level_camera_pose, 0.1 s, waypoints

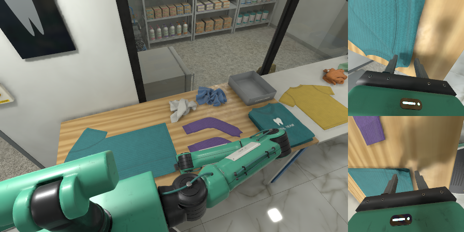R 14 954 473, -12 93 35, 29 37 -88, 48. L -576 955 283, -11 93 36, 30 37 -88, 47. Base. Camera 990, -2 74 67, 100 2 0
R503738368488593535529537412048 L356739321489593536530537412047 B500500500

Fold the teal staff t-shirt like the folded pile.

R503735369489594531530533410046 L356735321490594532530534411050
